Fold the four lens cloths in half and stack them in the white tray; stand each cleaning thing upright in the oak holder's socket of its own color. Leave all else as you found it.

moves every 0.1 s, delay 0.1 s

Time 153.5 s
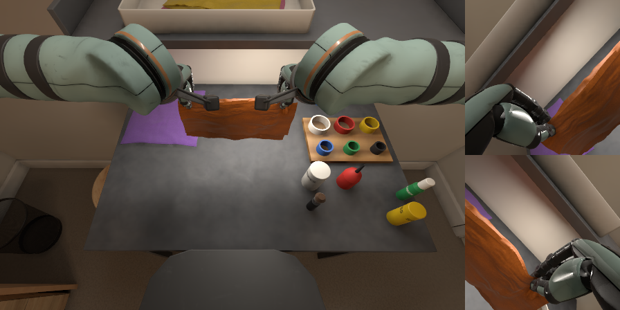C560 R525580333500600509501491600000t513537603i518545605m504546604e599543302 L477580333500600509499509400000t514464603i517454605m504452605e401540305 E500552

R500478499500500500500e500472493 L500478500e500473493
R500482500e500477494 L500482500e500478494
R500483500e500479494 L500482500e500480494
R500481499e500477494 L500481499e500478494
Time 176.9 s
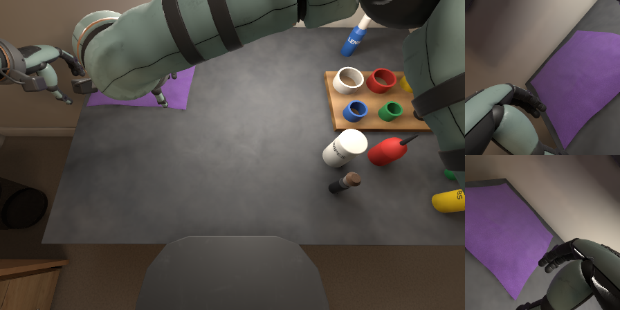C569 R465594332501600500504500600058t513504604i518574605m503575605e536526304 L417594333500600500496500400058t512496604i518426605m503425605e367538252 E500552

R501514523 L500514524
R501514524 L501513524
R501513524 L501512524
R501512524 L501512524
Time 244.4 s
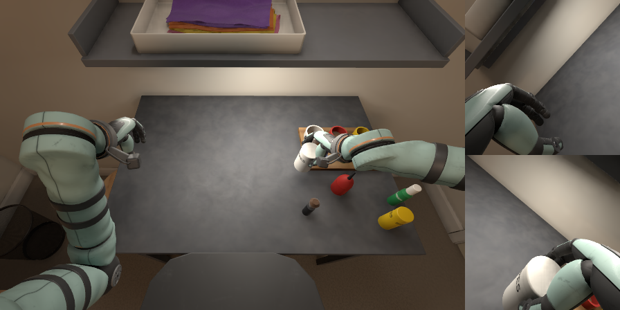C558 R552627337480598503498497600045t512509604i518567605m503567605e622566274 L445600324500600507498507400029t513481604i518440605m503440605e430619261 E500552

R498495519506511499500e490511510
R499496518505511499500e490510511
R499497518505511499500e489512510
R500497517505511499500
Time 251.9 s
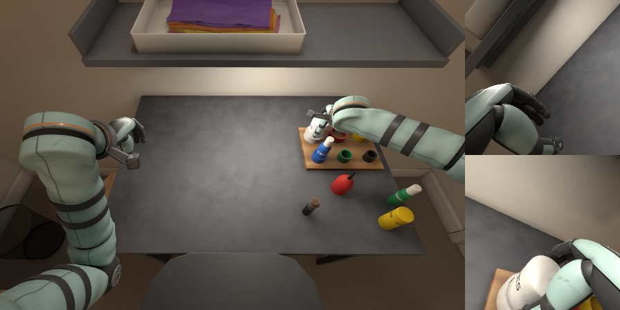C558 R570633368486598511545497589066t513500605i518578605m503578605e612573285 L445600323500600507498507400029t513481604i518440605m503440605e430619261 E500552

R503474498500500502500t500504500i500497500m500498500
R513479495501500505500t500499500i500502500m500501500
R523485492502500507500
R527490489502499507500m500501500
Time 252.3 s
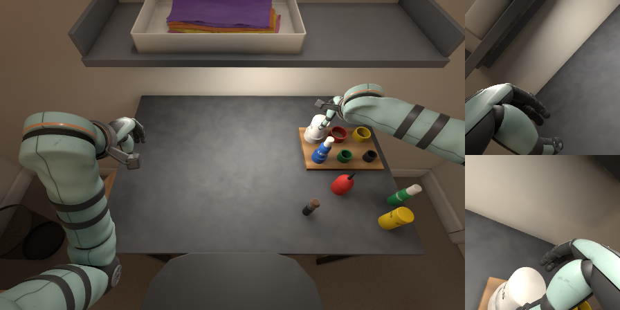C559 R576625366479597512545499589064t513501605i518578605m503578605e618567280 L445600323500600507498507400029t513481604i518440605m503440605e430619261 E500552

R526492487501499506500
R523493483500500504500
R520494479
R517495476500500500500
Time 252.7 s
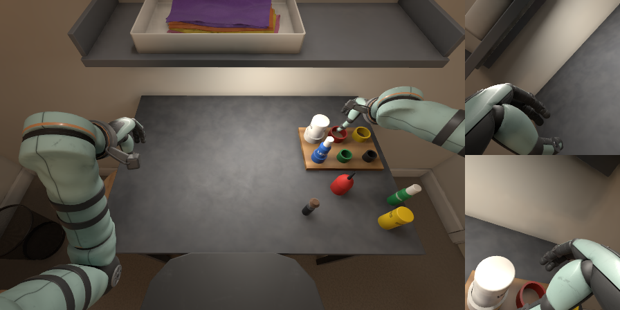C558 R586622359473595513545501590065t513501605i518578605m503578605e625561270 L445600323500600507498507400029t513481604i518440605m503440605e430619261 E500552

R514496474
R511496472
R509497471
R506499471500498502500
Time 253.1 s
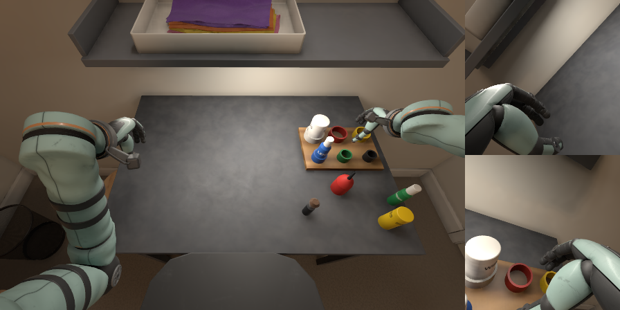C558 R591621347473595513545500590065t513501605i518578605m503578605e630554260 L445600324500600507498507400029t513481604i518440605m503440605e430619261 E500552

R503500471501496504500e507481479
R503502471502494505500e505480481
R503503472503492507500
R502504472503492507500
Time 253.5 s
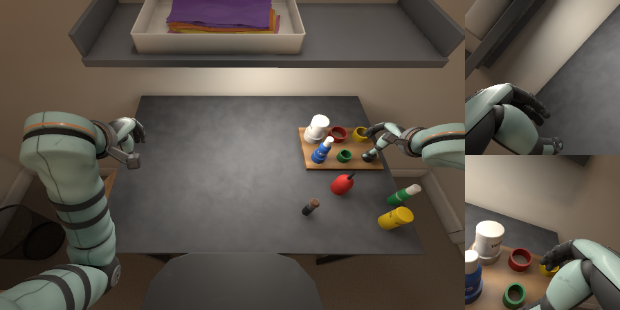C558 R593622335465592514536500593065t513501605i518578605m503578605e632546251 L445600324500600507498507400029t513481604i518440605m503440605e430619261 E500552

R501505471502494506500
R496508472501496504500
R491510474
R489510480
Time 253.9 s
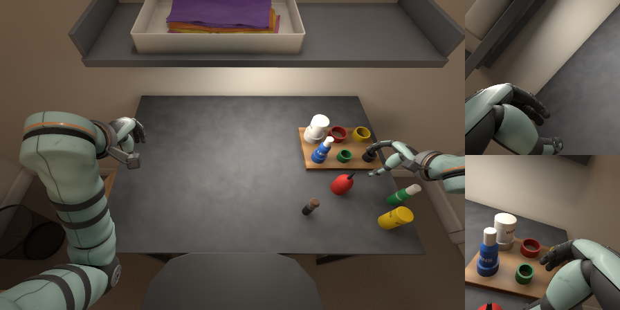C558 R591626323458590513530500595065t513501605i518578605m503578605e633543244 L445600324500600507498507400029t513481604i518440605m503440605e430619261 E500552

R488510485
R490508490
R493504493
R496501496
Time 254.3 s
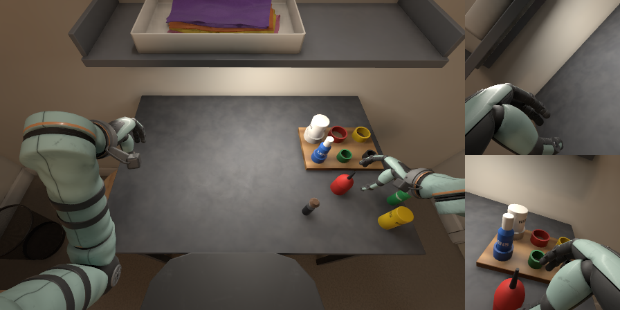C558 R587630319458590513530500595065t513501605i518578605m503578605e633547242 L445600324500600507498507400029t513481604i518440605m503440605e430619261 E500552

hold
hold
hold
R498501500
R496505500
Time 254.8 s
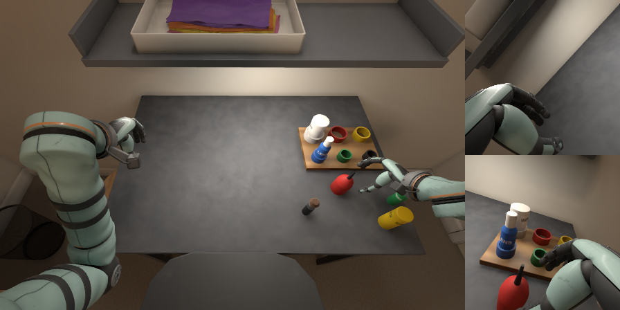C558 R587631319458590513530500595065t513501605i518578605m503578605e633548242 L445600324500600507498507400029t513481604i518440605m503440605e430619261 E500552

R494509500
R492512501
R492514501
R492514501
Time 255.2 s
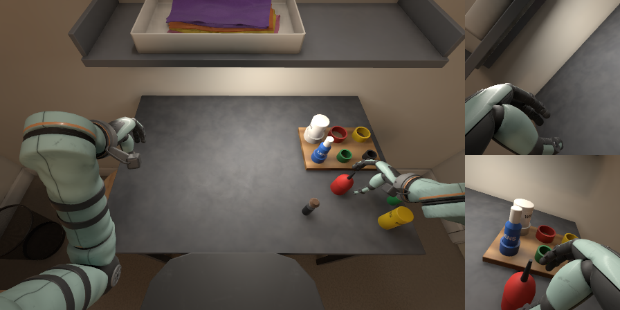C558 R585636319458590513530500595065t513501605i518578605m503578605e633556243 L445600324500600507498507400029t513481604i518440605m503440605e430619261 E500552

R492512501
R494509501
R495506500
R497504500
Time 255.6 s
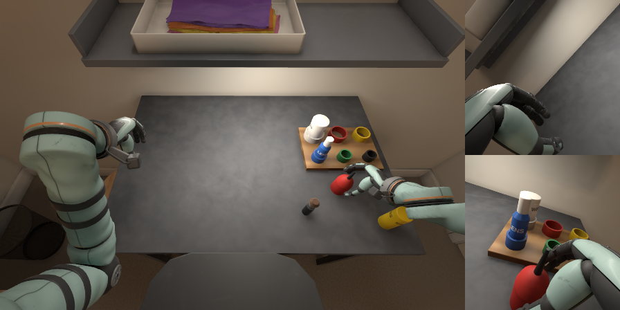C558 R582642320458590513530500595065t513501605i518578605m503578605e632563243 L445600324500600507498507400029t513481604i518440605m503440605e430619261 E500552

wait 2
R499498499
hold
Rt500501500i500498500m500497500
Rt500503500i500496500m500495500
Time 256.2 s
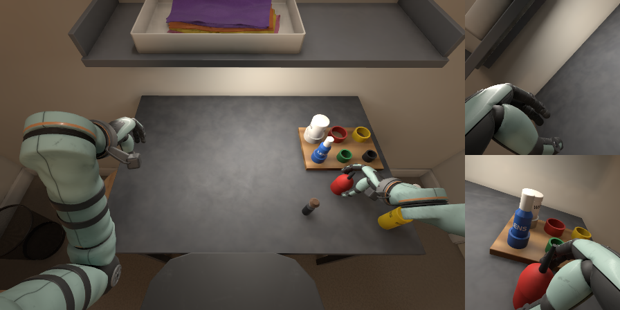C558 R581643320458590513530500595063t513501605i517577605m503577605e632564243 L445600324500600507498507400029t513481604i518440605m503440605e430619261 E500552

Ri500496500m500495500
Rt500503500i500496500m500495500
Rt500503500i500496500m500495500
Rt500503500i500496500m500495500
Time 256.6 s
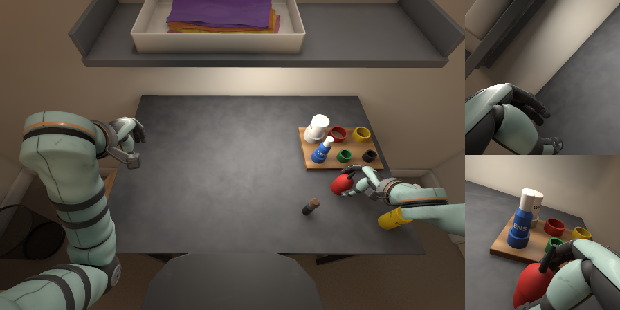C558 R581643320458590513530500595055t513504605i517573605m503571605e632564243 L445600324500600507498507400029t513481604i518440605m503440605e430619261 E500552

Rt500503500i500495500m500495500
Rt500503500i500496500m500495500
Rt500503500i500495500m500495500
Rt500504500i500495500m500495500
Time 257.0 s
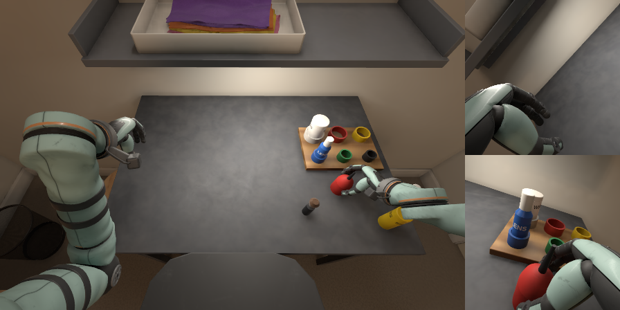C558 R582643320458590513530500595045t513508605i517567605m503565605e632564243 L445600324500600507498507400029t513481604i518440605m503440605e430619261 E500552

Ri500495500m500495500
Rt500499500i500495500m500497500
Rt500500499i500499500m500499500
Rt500508499i500496499m500498499
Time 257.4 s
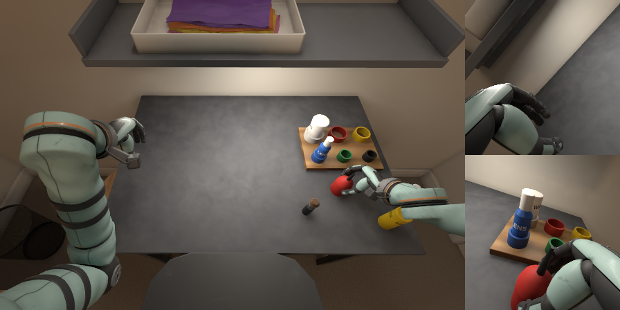C558 R581643320458590513530500595043t513507604i517563606m503562606e632564243 L445600324500600507498507400029t513481604i518440605m503440605e430619261 E500552

Rt501517498i500493498m500496498
Rt501521497i500489497m500494498
Ri500489498
Rt501520497i500487498m500492498
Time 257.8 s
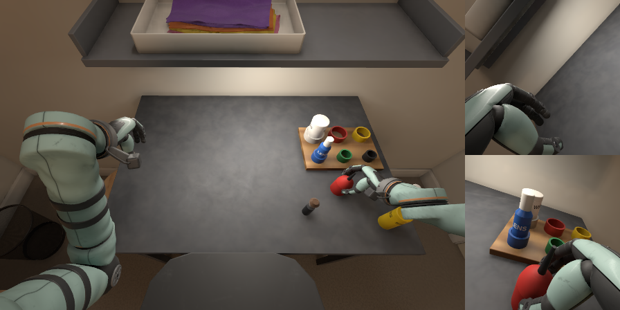C558 R581643320458590513530500595037t513512604i518562605m503562605e632564243 L445600324500600507498507400029t513481604i518440605m503440605e430619261 E500552

Rm500491498
hold
hold
R499492499
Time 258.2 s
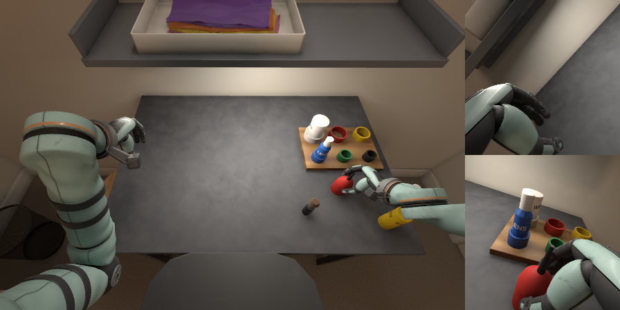C558 R581642320458590513530500595035t513513604i518560605m503560605e632564243 L445600324500600507498507400029t513481604i518440605m503440605e430619261 E500552

R500486500
R501480505
R504475510500501500500
R507478515
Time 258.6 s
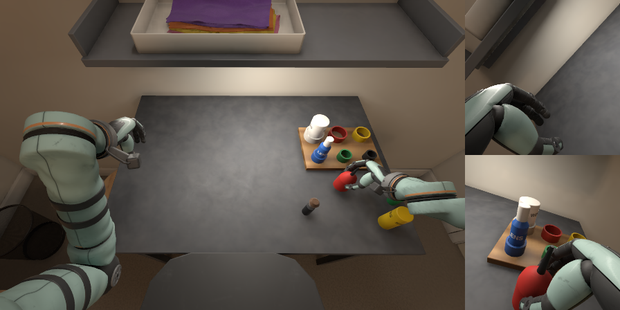C558 R583634324458590513531500595034t513513604i518560605m503559605e633557245 L445600324500600507498507400029t513481604i518440605m503440605e430619261 E500552

R509483520
R510486523
R509489525502499499500
R508492526505499498500e498502512
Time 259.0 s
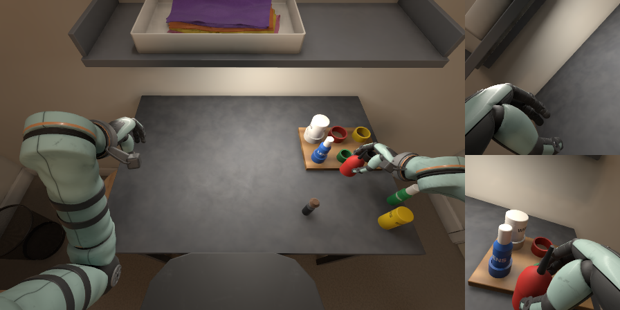C558 R588629334459590515530498595034t513513604i518560605m503559605e632553250 L445600324500600507498507400029t513481604i518440605m503440605e430619261 E500552

R507493526508499498500
R505494526510498498500
R504495525511497497500
R502496526509498498500
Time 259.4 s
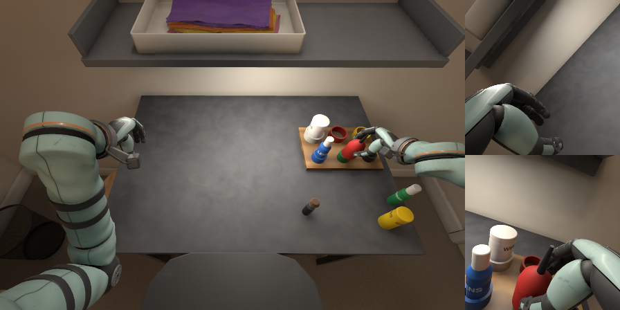C558 R590627347461588526527484595034t513513604i518560605m503559605e631558254 L445600324500600507498507400029t513481604i518440605m503440605e430619261 E500552

R501498527506499499500
R500499528504500499500
R499501528
R499502524
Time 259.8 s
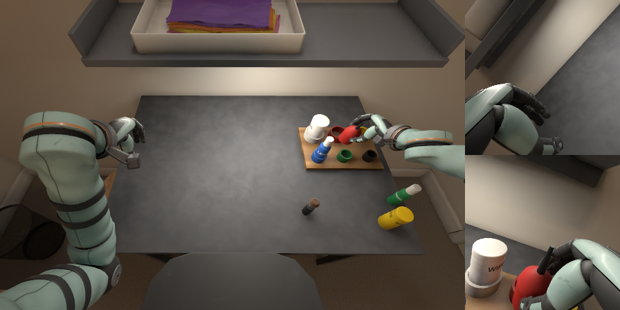C558 R591628360462587530526479594034t513513604i518560605m503559605e628564261 L445600324500600507498507400029t513481604i518440605m503440605e430619261 E500552

R499502519
R499501514m501494498
R499500509
R499499504
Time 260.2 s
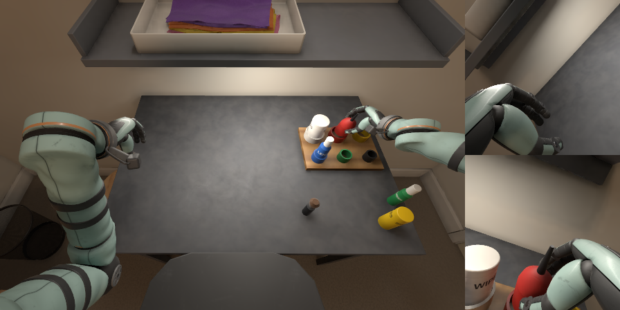C558 R591629365462587530526479594034t513513604i518560605m504559605e625565267 L445600323500600507498507400029t513481604i518440605m503440605e430619261 E500552

hold
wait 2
R499499499499500500500
R499500499
R500500499499499500500
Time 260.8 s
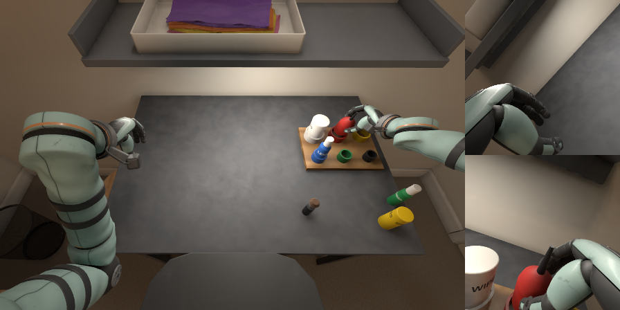C558 R591630366462588529526480594034t513513604i518560605m504559605e625565268 L445600323500600507498507400029t513481604i518440605m503440605e430619261 E500552

R500501499498499500500
R499502498
R499501498t502518496i499489497
R499501498
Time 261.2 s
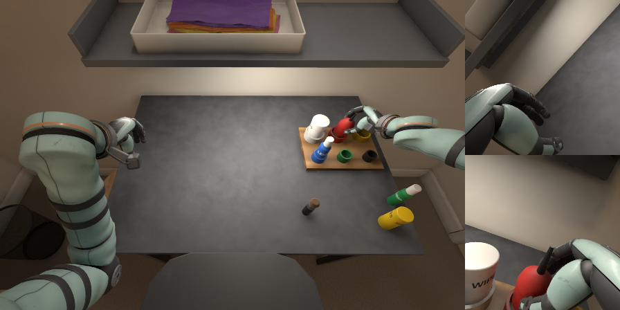C558 R591631365461588527525482595034t513513604i518560605m504559605e625565269 L445600323500600507498507400029t513481604i518440605m503440605e430619261 E500552

R498502499499500500500
R498502500497500501500
R499500501495500501500
R500499501495500501500
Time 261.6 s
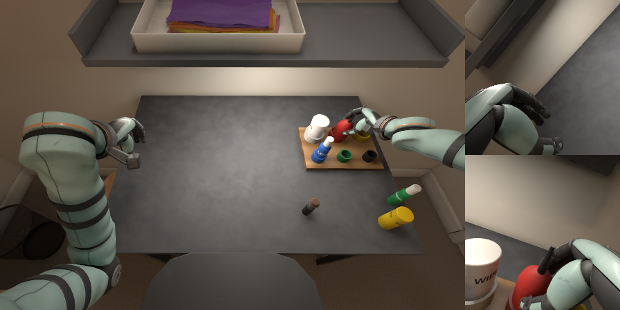C558 R591633366460589523526486596034t513513604i517560605m504560605e624562272 L445600323500600507498507400029t513481604i518440605m503440605e430619261 E500552

R500499501495500501500
R500499501494500501500
R500499501494500502500e492480520
R499500501494500502500
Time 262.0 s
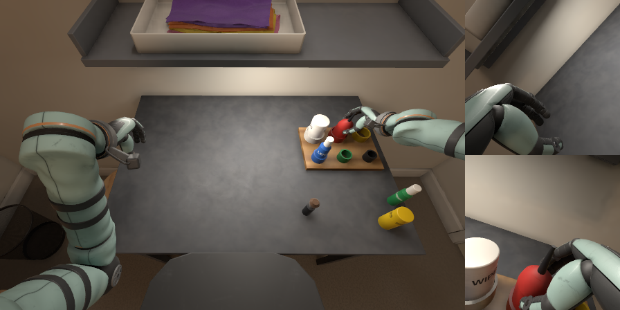C558 R591633366458589517526494596034t513513604i517560605m504560605e622555278 L445600323500600507498507400029t513481604i518440605m503440605e430619261 E500552

R499500501494500501500
R498501501495500501500
R499500501496500500500e485479522
R500499500497500500500e484480521
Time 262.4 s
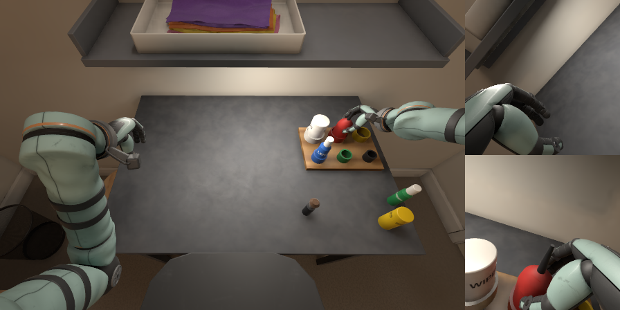C558 R591634367456589510526502597034t513514604i517560605m504560605e617547287 L445600323500600507498507400029t513481604i518440605m503440605e430620261 E500552

R501498499498500500500e486485516
Re491492509
hold
hold
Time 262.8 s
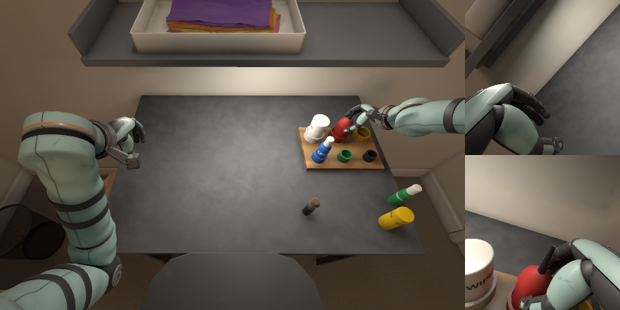C559 R592634368456589508526504597034t513513604i517560605m504560605e613542290 L445600323500600507498507400029t513481604i518440605m503440605e430619261 E500552

hold
hold
hold
R498499499
hold
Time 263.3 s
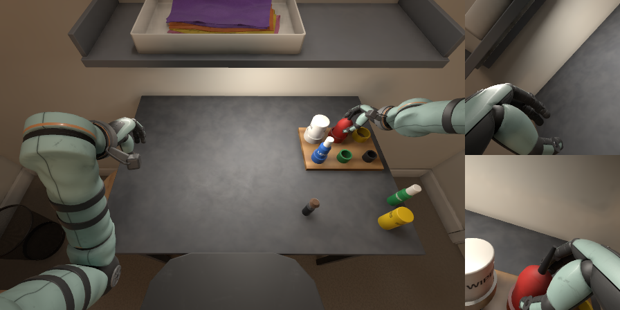C558 R591635368456589508526504597034t513513604i517560605m504560605e613543291 L445600323500600507498507400029t513481604i518440605m503440605e430620261 E500552

hold
hold
R499499498
R498501498
R498502499
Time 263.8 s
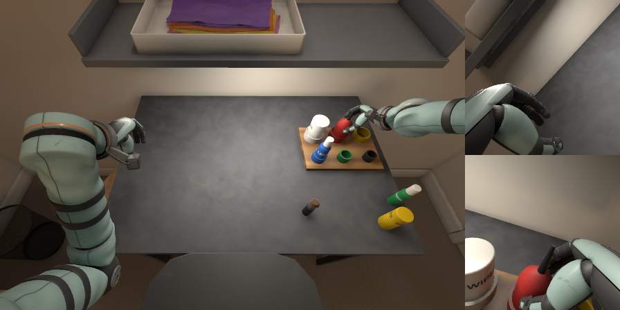C558 R591635368456590508526504597034t513513604i517560605m504560605e613543291 L445600323500600507498507400029t513481604i518440605m503440605e430620261 E500552

R499502499
R499502499
R499502498
R498502498
